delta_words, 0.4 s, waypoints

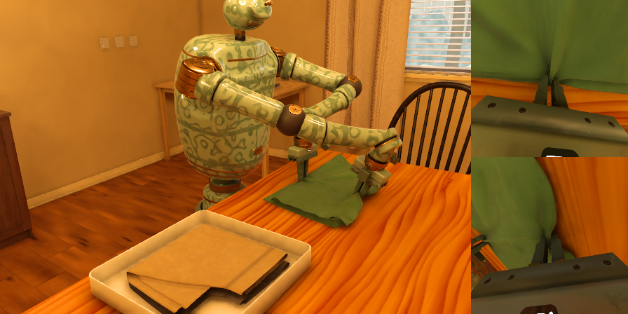R 382 554 1214, -25 93 27, 64 36 -68, 8. L 226 553 1378, 0 100 0, -74 0 -67, 9. Base. Camera 1332, -1 32 95, 100 3 0

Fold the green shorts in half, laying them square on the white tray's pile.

R up 18 near 1 tipaway 0 close 4 L right 1 up 16 away 1 tipaway 0 close 4 B500500500
